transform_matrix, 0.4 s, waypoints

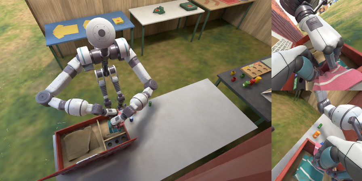R 579 -121 105, 12 -3 -99, 3 100 -2, 0, tips 20 49 154, 30 62 155, 5 64 155. L 660 -118 103, -1 -5 -100, 3 100 -5, 0, tips 22 -49 152, 30 -70 154, 6 -70 154. Base. Camera 1261 -182 1369, -57 25 -78, 40 92 0
right matrix: -0.993 0.026 0.116 0.579 0.023 0.999 -0.026 -0.121 -0.117 -0.023 -0.993 0.105; gripper: 0.000; thumb: 0.020 0.049 0.154; index: 0.030 0.062 0.155; middle: 0.005 0.064 0.155
left matrix: -1.000 0.025 -0.007 0.660 0.026 0.998 -0.052 -0.118 0.006 -0.052 -0.999 0.103; gripper: 0.000; thumb: 0.022 -0.049 0.152; index: 0.030 -0.070 0.154; middle: 0.006 -0.070 0.154
base: 0.000 0.000 0.000

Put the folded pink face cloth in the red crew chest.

right matrix: -0.993 0.035 0.114 0.577 0.032 0.999 -0.027 -0.140 -0.115 -0.023 -0.993 0.082; thumb: 0.024 0.070 0.147; index: 0.029 0.049 0.150; middle: 0.006 0.057 0.152
left matrix: -0.999 0.034 -0.007 0.659 0.034 0.998 -0.058 -0.137 0.005 -0.058 -0.998 0.080; thumb: 0.023 -0.062 0.148; index: 0.029 -0.060 0.151; middle: 0.006 -0.066 0.152
